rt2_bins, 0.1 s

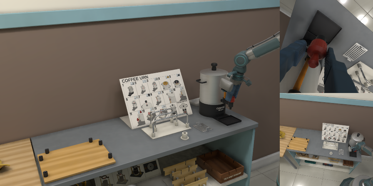R 433 205 970, 25 8 -97, -35 94 -1, 44. Base. Camera -747 1251 1550, 87 -37 -33, -40 -91 -4

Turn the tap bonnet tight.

0 125 126 128 128 127 165 131 128 128 128
